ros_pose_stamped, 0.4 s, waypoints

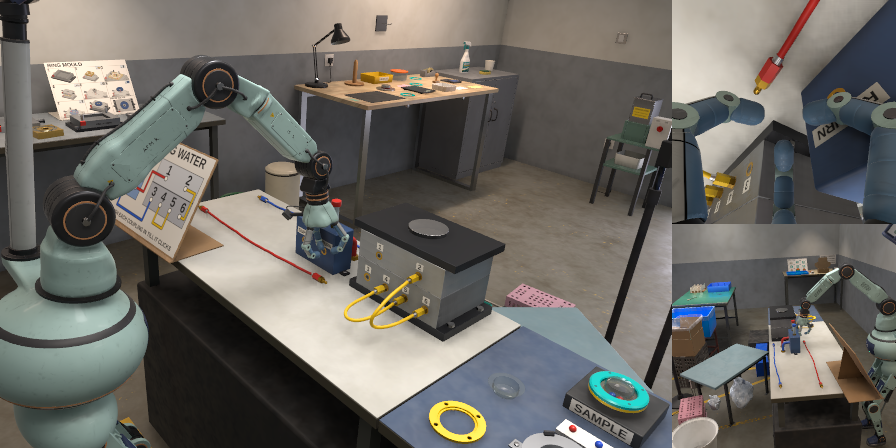R 561 -112 927, 10 -13 -99, 99 10 9, 36, tips 0 -26 133, 22 13 133, -23 13 133. Base. Camera -357 -1106 1612, 63 66 -40, 74 -67 7
pose: {position: {x: 0.5607, y: -0.1115, z: 0.9266}, orientation: {x: 0.671, y: 0.737, z: -0.016, w: 0.083}}
gripper: {position: 0.0359}
thumb: {thumb_x: 0.0000, thumb_y: -0.0262, thumb_z: 0.1326}
index: {index_x: 0.0224, index_y: 0.0126, index_z: 0.1325}
middle: {middle_x: -0.0225, middle_y: 0.0130, middle_z: 0.1326}
base: {forward: 0.0000, left: 0.0000, turn_left: 0.000}

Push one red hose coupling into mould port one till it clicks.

pose: {position: {x: 0.5521, y: -0.0968, z: 0.8819}, orientation: {x: 0.695, y: 0.714, z: -0.018, w: 0.083}}
thumb: {thumb_x: 0.0000, thumb_y: -0.0264, thumb_z: 0.1322}
index: {index_x: 0.0228, index_y: 0.0135, index_z: 0.1320}
middle: {middle_x: -0.0225, middle_y: 0.0129, middle_z: 0.1327}
base: {forward: 0.0001, left: 0.0000, turn_left: 0.000}
